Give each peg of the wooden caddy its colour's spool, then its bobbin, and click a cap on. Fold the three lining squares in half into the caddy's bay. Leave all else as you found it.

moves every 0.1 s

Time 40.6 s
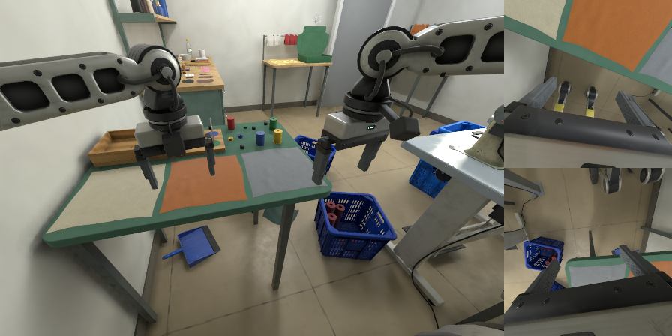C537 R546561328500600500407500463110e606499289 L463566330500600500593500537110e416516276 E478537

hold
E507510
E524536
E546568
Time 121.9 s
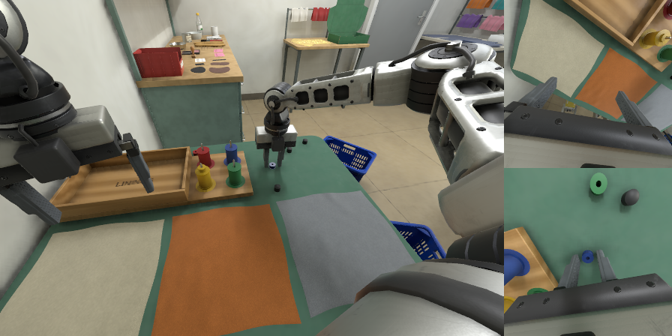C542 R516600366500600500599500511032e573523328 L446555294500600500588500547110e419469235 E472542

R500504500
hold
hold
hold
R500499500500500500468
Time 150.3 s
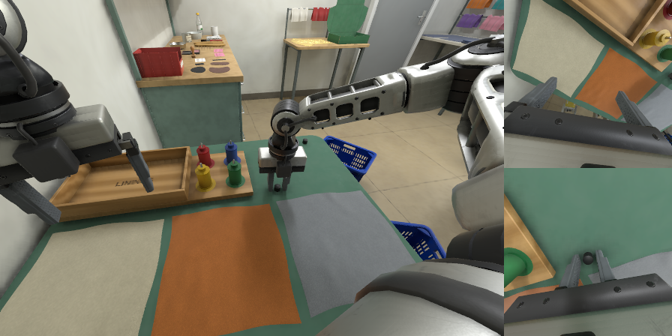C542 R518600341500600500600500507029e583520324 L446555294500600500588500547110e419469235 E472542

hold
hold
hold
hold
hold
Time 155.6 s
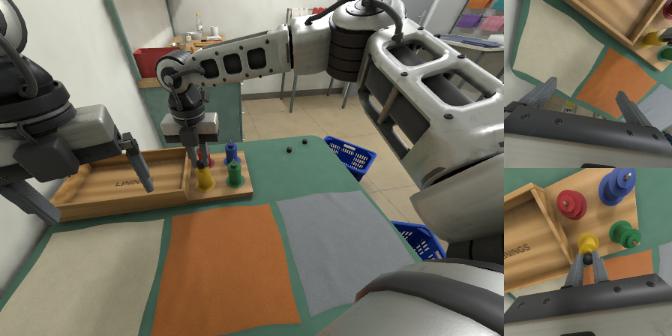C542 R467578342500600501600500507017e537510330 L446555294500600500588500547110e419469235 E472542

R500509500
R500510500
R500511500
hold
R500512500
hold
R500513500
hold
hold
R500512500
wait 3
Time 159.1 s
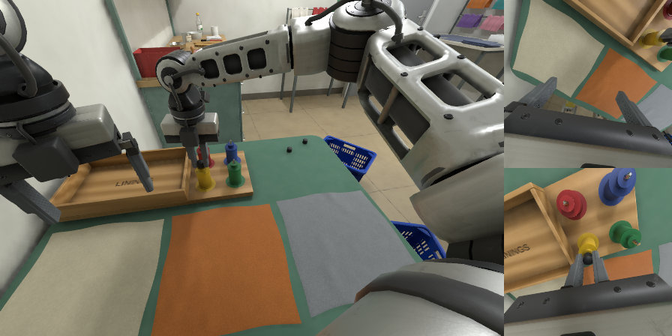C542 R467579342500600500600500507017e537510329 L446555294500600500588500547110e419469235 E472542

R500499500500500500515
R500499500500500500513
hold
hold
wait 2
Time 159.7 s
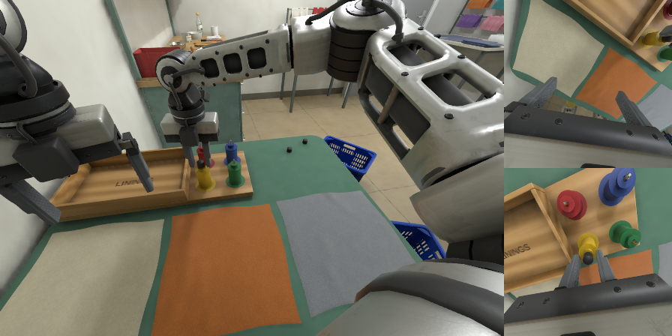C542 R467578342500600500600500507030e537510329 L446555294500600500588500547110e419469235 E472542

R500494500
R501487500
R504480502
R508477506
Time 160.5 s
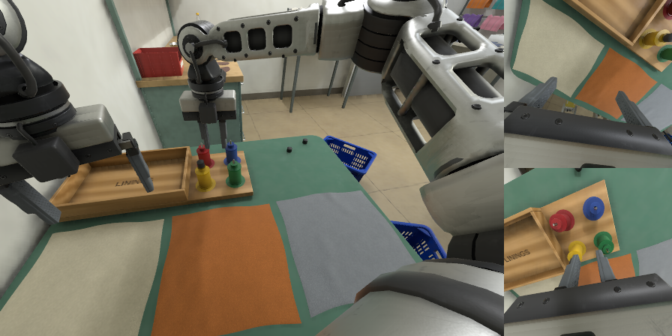C542 R477569349500600500600500507030e548507329 L446555294500600500588500547110e419469235 E472542

R536500525
R536500525
R537500525
R537501524
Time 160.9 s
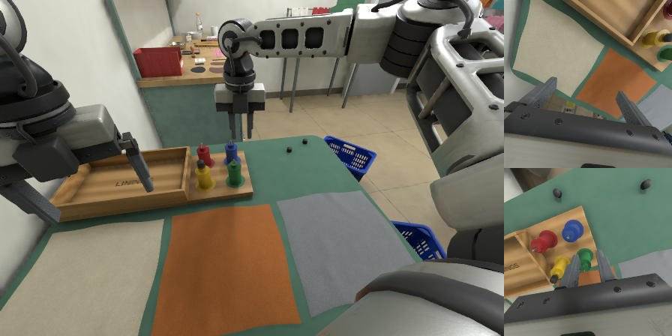C542 R495569361500600500600500507030e560509329 L446555294500600500588500547110e419469235 E472542

R536501524e521502496
R536500525e517501496
R536499525
R536500525
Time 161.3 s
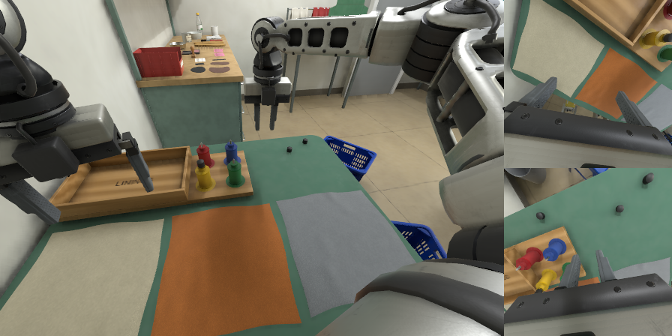C542 R511569372500600500600500507030e568511328 L446555294500600500588500547110e419469235 E472542

R536501525
R536502524
R533508522
R529517519
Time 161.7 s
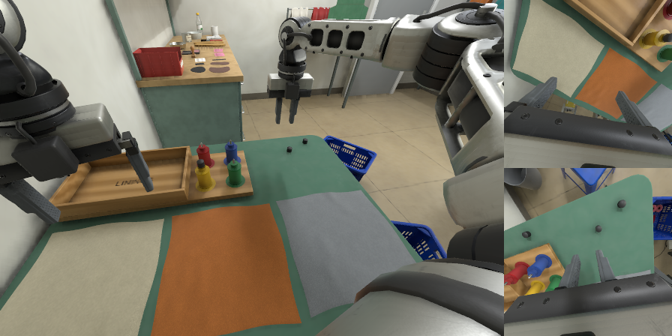C542 R526570382500600500600500507030e572514327 L446555294500600500588500547110e419469235 E472542

R522527515
R514534511
R507535505
R502530501
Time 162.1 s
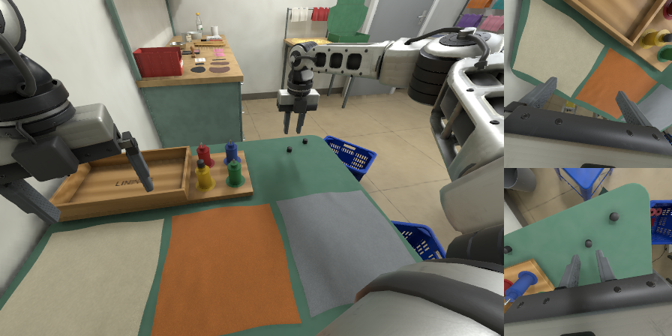C542 R533583387500600500600500507030e573520328 L446555294500600500588500547110e419469235 E472542

R500521500
R500514500
R500507500
hold
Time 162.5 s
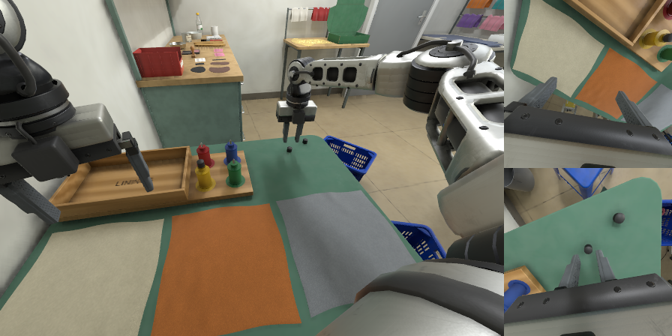C542 R533590387500600500600500507030e573522328 L446555294500600500588500547110e419469235 E472542

hold
R500503500
R500507500
R500512500e497502502
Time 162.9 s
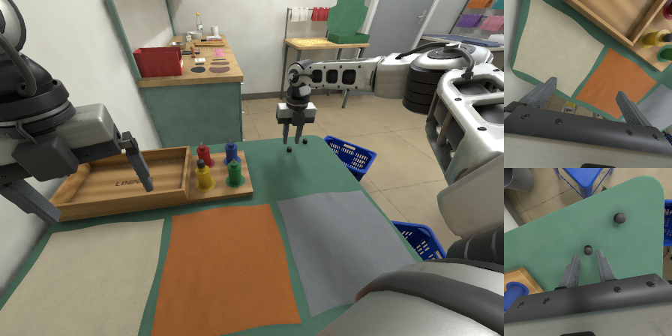C542 R533592387500600500600500507030e573523328 L446555294500600500588500547110e419469235 E472542

R500515500e497504502
R500516500e498505501
R500515500
R500511500
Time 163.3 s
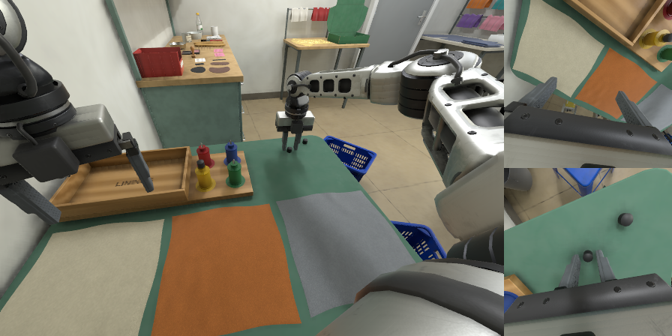C542 R533599387500600500600500507030e572525329 L446555294500600500588500547110e419469235 E472542

R499507500
R499503500
hold
hold
R500500500500500500470
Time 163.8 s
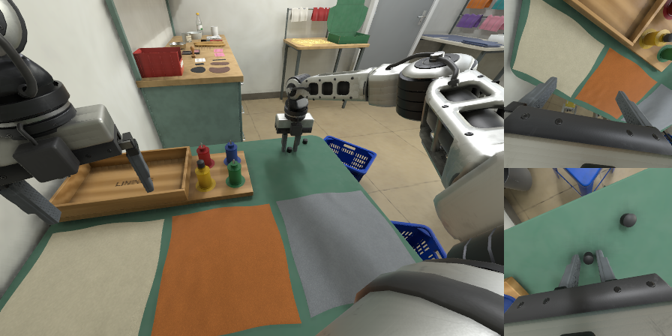C542 R533600387500600500600500507030e572526329 L446555294500600500588500547110e419469235 E472542

hold
hold
hold
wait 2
R500494500
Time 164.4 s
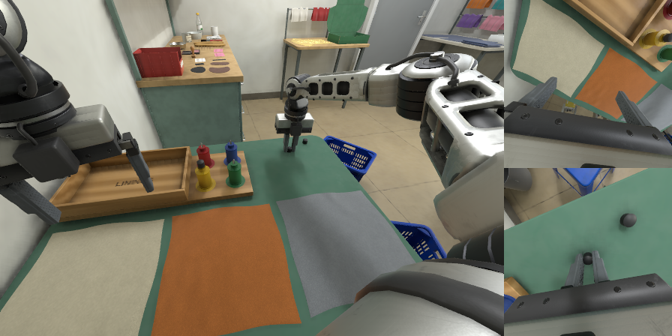C542 R533600387500600500600500507017e572526329 L446555294500600500588500547110e419469235 E472542

R500487500
R500476500
R500467500
R500460500
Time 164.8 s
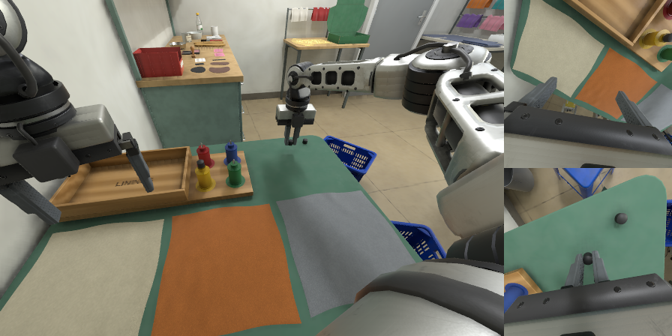C542 R532591387500600500600500507017e573522328 L446555294500600500588500547110e419469235 E472542

R500458499
R497458496
R491462492
R483471485
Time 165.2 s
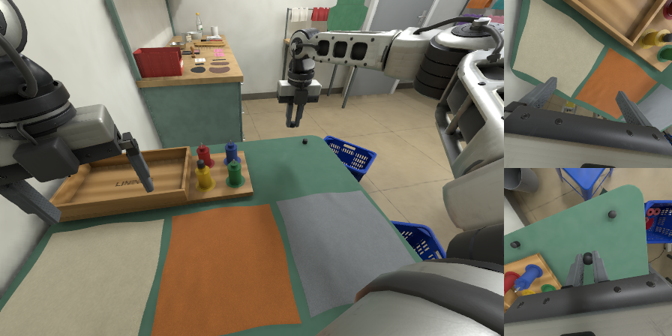C542 R531573385500600500600500507017e574516327 L446555294500600500588500547110e419469235 E472542

R476481478e498487498
R471490473e497490499
R468496471e495492500
R467500471
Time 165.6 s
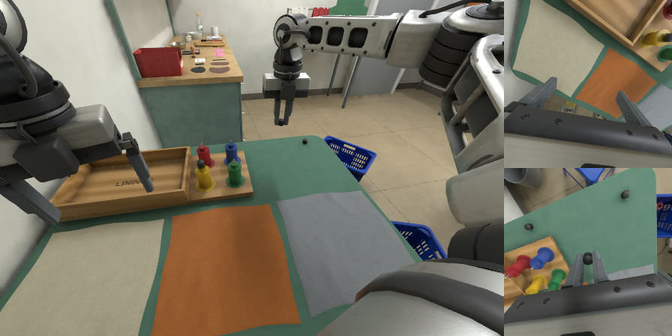C542 R519568374500600501600500507017e573511326 L446555294500600500588500547110e419469235 E472542

R467501470
R467500470
R467500470
R467500471
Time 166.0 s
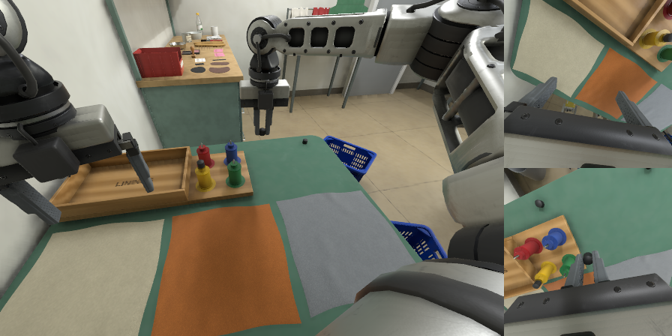C542 R505568361500600501600500506017e568509327 L446555294500600500588500547110e419469235 E472542

R467500471
R468501471e480492502
R470503472
R479509480
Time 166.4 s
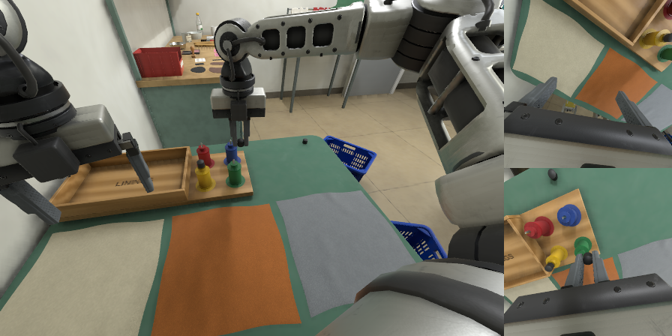C542 R491568349500600501600500507017e560506328 L446555294500600500588500547110e419469235 E472542

R488515490
R496516497
R498512499
R500506500
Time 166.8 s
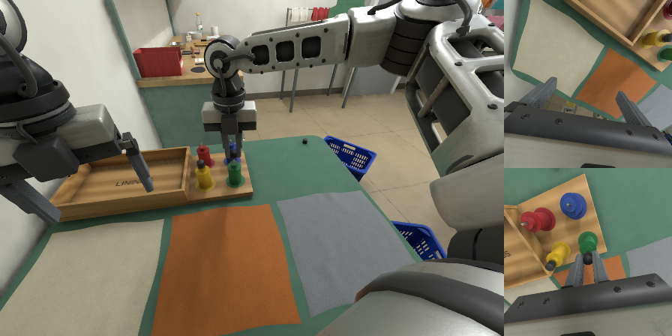C542 R488574346500600500600500507017e557508329 L446555294500600500588500547110e419469235 E472542

R500502500
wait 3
R500500500
R500501500
R500502500
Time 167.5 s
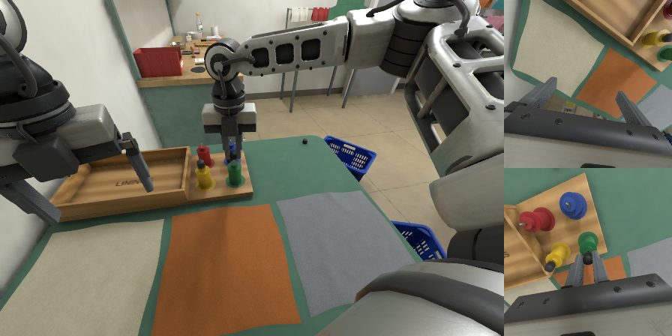C542 R488575346500600500600500507017e557509329 L446555294500600500588500547110e419469235 E472542

R500503500
R500504500
R500504500
R500504500
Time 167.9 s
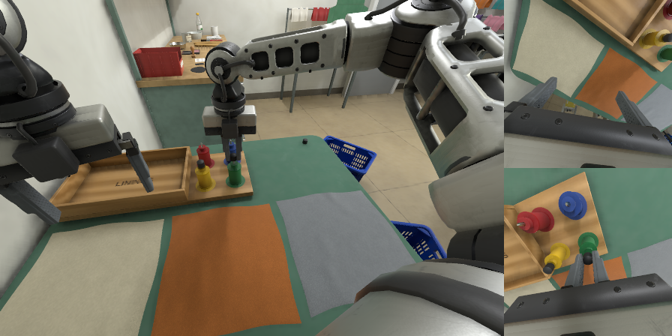C542 R488576346500600500600500507017e557509329 L446555294500600500588500547110e419469235 E472542

R500504500
R500504500
R500503500
R500503500
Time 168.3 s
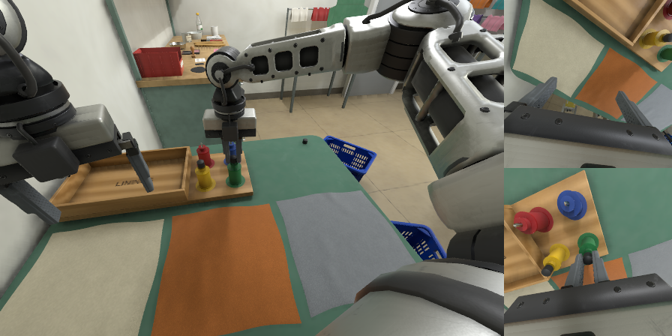C542 R488578346500600500600500507017e557510330 L446555294500600500588500547110e419469235 E472542

R500504500
R500504500
R500506500
R500507500
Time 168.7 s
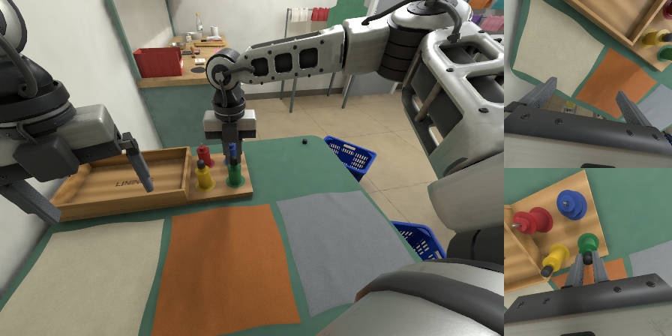C542 R488579346500600501600500507017e557510330 L446555294500600500588500547110e419469235 E472542

R500508500
R500509500
R500510500
hold
R500511500
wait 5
R500509500
R500507500
R500504500
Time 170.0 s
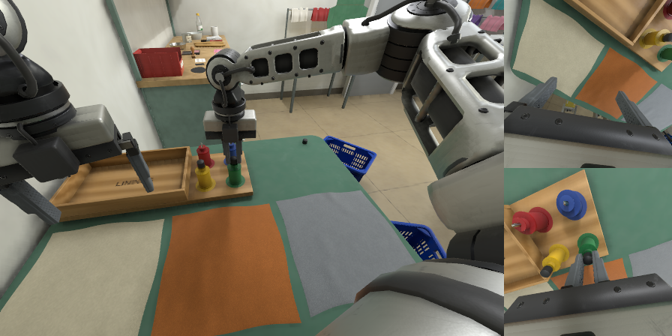C542 R488579346500600501600500507017e557511330 L446555294500600500588500547110e419469235 E472542

R500501500
R500499500
R500498500
hold
R500497500
hold
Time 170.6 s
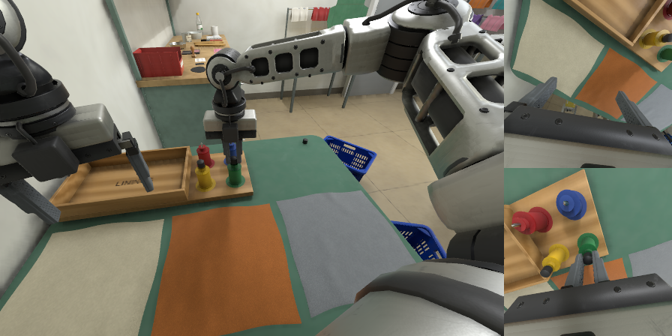C542 R488578346500600500600500506017e557510330 L446555294500600500588500547110e419469235 E472542

hold
hold
R501502499
hold
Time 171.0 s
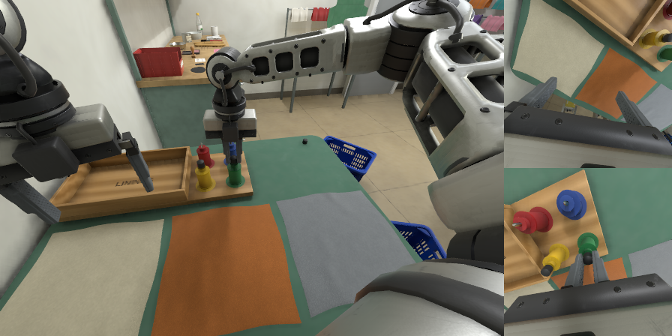C542 R488578346500600500600500507017e557510330 L446555294500600500588500547110e419469235 E472542

R500502500
hold
R500501500500500500515
R500501500500500500513
hold
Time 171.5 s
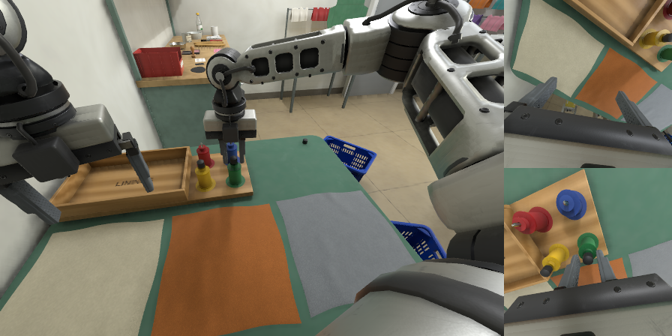C542 R488578346500600500600500507030e557510330 L446555294500600500588500547110e419469235 E472542

hold
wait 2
R500493500
R501485501
R504478504
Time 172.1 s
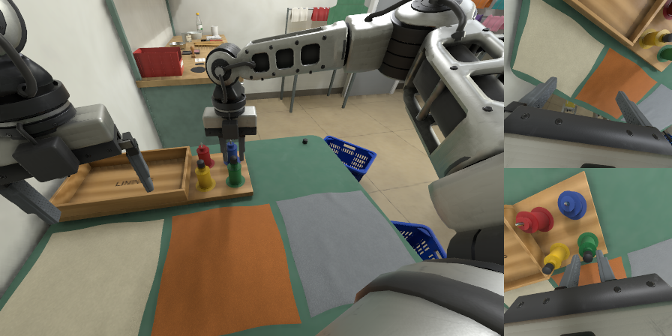C542 R488575346500600500600500507030e558509329 L446555294500600500588500547110e419469235 E472542

R508477507
R518485516500501500500
R528494525
R534500529499501500500
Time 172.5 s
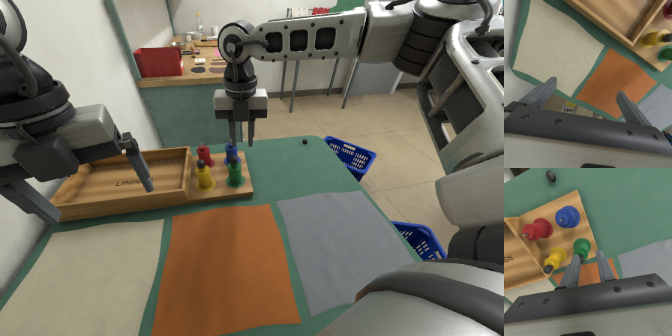C542 R494569351500600500600500506030e563508328 L446555294500600500588500547110e419469235 E472542

R534501530
R534500530500501500500
R534500530
R534500529501501499500e512501496
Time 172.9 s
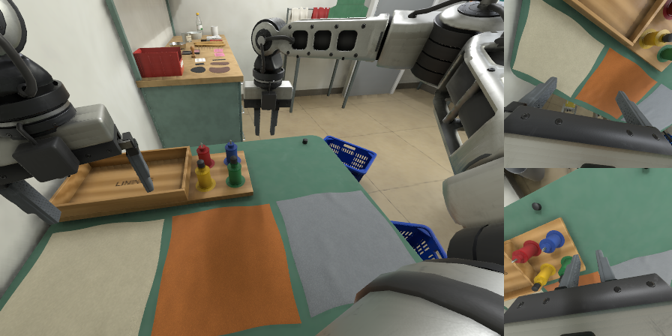C542 R508569364499600500600501505030e571512327 L446555294500600500588500547110e419469235 E472542

R534500530501501499500
R533499530500501500500
R534501530500501500500
R534501530
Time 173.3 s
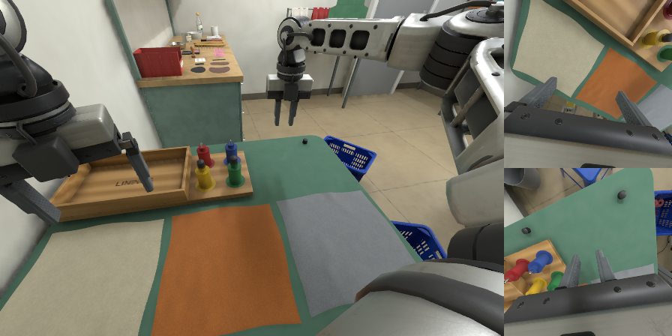C542 R525569378500600500600500503030e574513326 L446555294500600500588500547110e419469235 E472542

R534500529501501500500
R533500529
R533501529500501499500
R530507527500501499500
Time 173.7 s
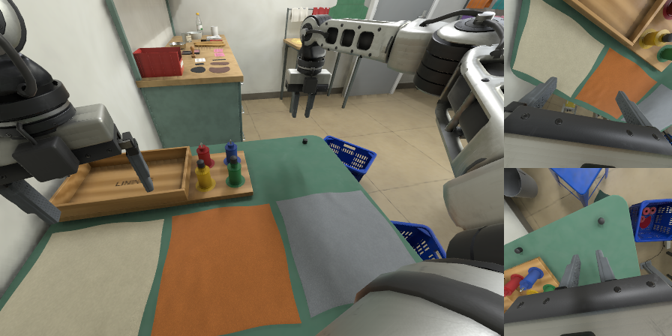C542 R539569391500600500600500502030e573515327 L446555294500600500588500547110e419469235 E472542

R526516524
R520527519
R514535513
R507535507
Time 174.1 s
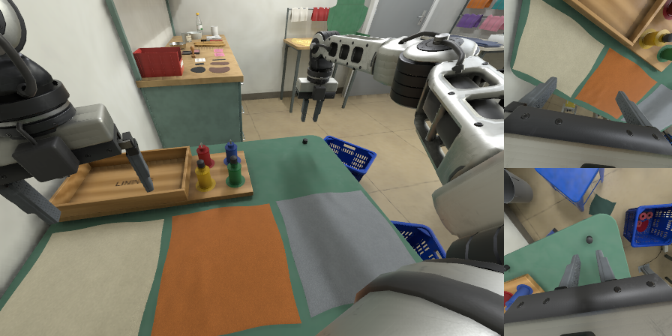C542 R549580399500600499600500501030e567522330 L446555294500600500588500547110e419469235 E472542

R502531502
R500522500
R500514500
R499507500
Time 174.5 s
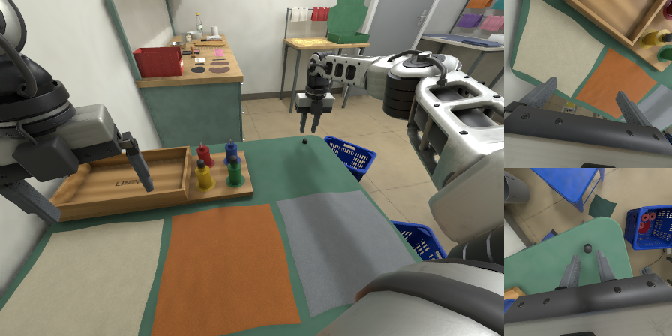C542 R549590400500600500600500501030e567527330 L446555294500600500588500547110e419469235 E472542

hold
R500500500
hold
R500500500
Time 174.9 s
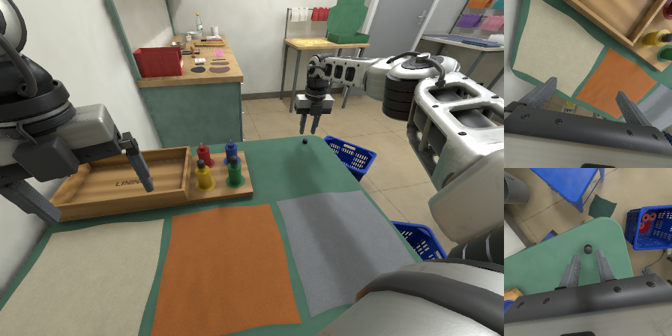C542 R549590400500600500600500501030e567527331 L446555294500600500588500547110e419469235 E472542

R500503500
R500507500
R500512500
R500515500
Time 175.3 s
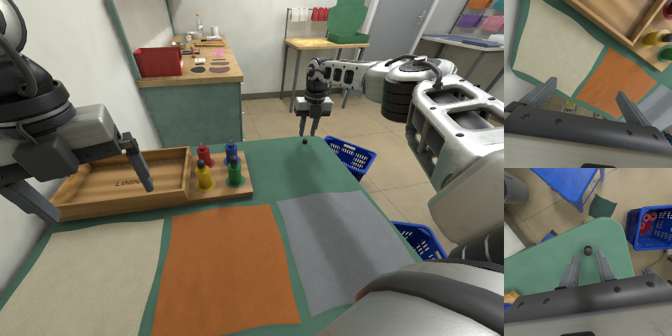C542 R549593400500600500600500501030e567528331 L446555294500600500588500547110e419469235 E472542

R500516500
R500515500
R500511500
R500507500
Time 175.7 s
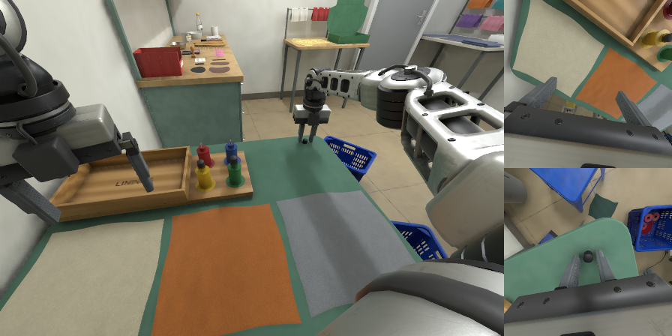C542 R549599400500600500600500501030e566531331 L446555294500600500588500547110e419469235 E472542

R500503501
hold
hold
hold
R500500500500500500470
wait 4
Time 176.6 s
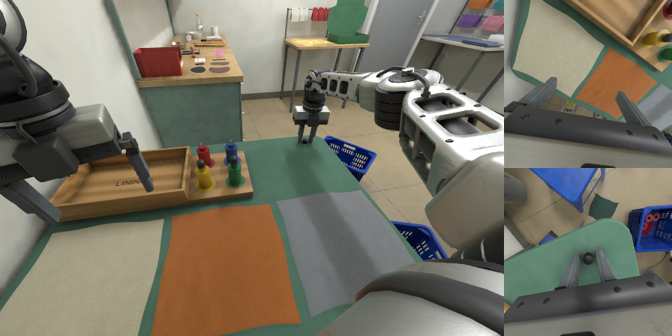C542 R549600400500600500600500501030e565532331 L446555294500600500588500547110e419469235 E472542

hold
hold
hold
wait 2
R500494500
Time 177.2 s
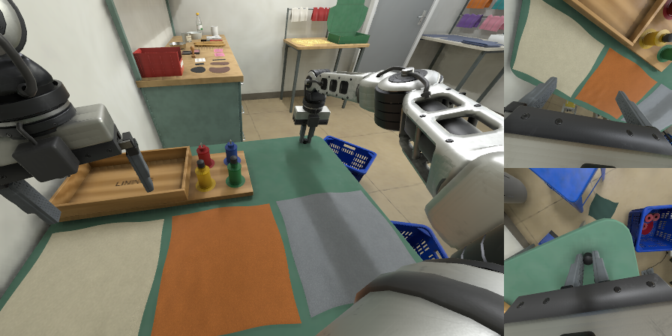C542 R549600400500600500600500501017e565532331 L446555294500600500588500547110e419469235 E472542

R500486500
R500475499
R500466499
R500460500
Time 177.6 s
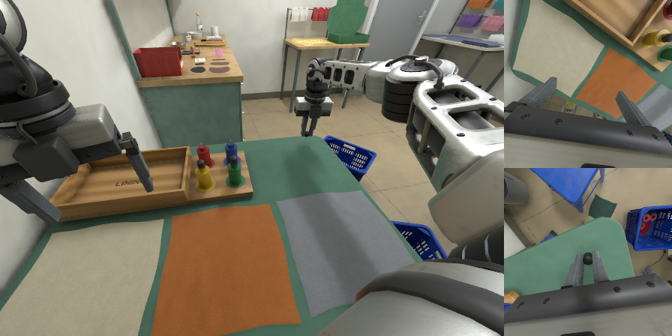C542 R549590400500600500600500501017e567527330 L446555294500600500588500547110e419469235 E472542

R499457500e499478498
R495457497
R488461494
R477472489
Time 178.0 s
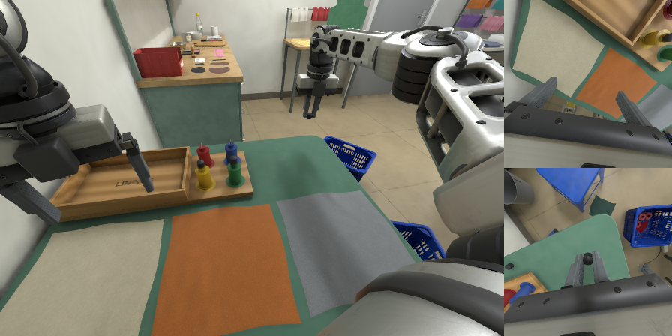C542 R547573399500600500600500501017e567518329 L446555294500600500588500547110e419469235 E472542

R468482485
R463492482
R460497481500499501500
R459500480
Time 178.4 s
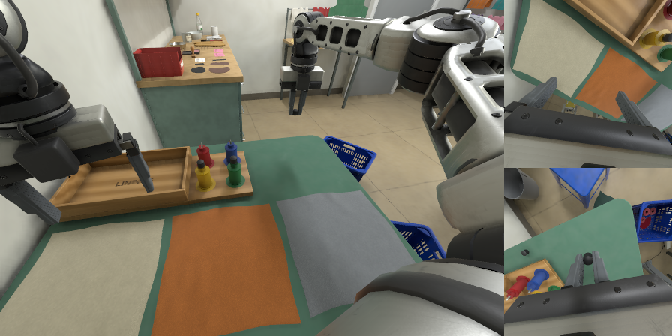C542 R531568391500600500600500502017e568514329 L446555294500600500588500547110e419469235 E472542

R459500480499499500500
R459500480499499500500
R459500480500499500500e485494502
R459500481500499500500e483493501
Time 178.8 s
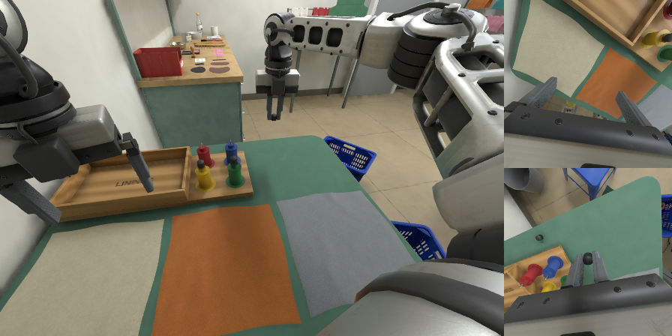C542 R514568382501600500600499503017e562512329 L446555294500600500588500547110e419469235 E472542

R459500481500499501500e481495502
R459501480500499501500
R459501480500498500500
R460500481
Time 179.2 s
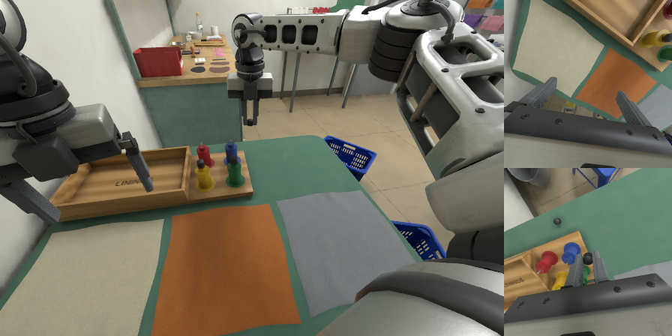C542 R496567374500600500600500505017e553510330 L446555294500600500588500547110e419469235 E472542

R463503482
R473509487
R485515493
R494516497
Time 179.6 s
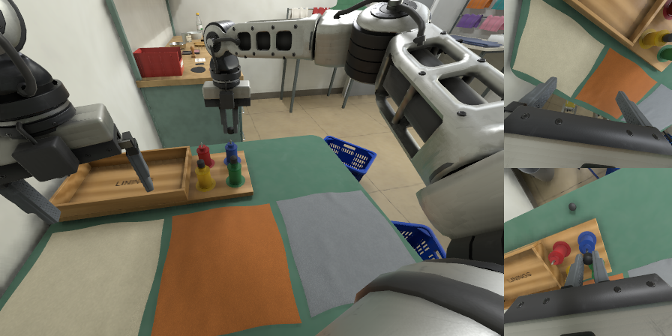C542 R484571368500600500600500506017e546512331 L446555294500600500588500547110e419469235 E472542

R498513499
R500506500500499500500
hold
hold
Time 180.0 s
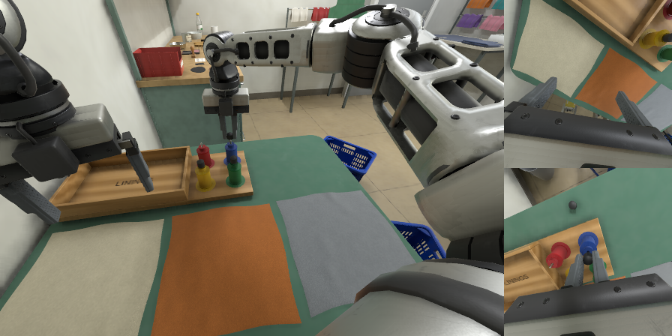C542 R484574368500600500600500506017e545513331 L446555294500600500588500547110e419469235 E472542

R500500500
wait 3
R500501500
R501502500
R501502500
R500503500
